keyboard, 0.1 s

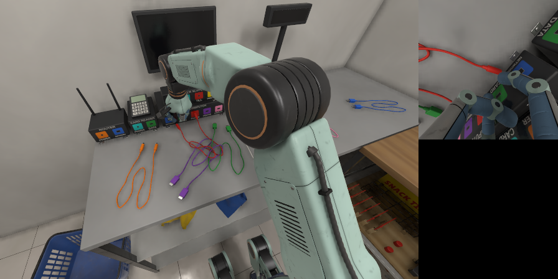R -121 443 522, -9 98 20, -41 -22 88, 36, tips 0 29 102, 22 12 146, -21 12 147. Base. Head -21 47. Camera 490, 0 73 68, 100 0 0

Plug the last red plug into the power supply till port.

> a1 f2 q1 x1
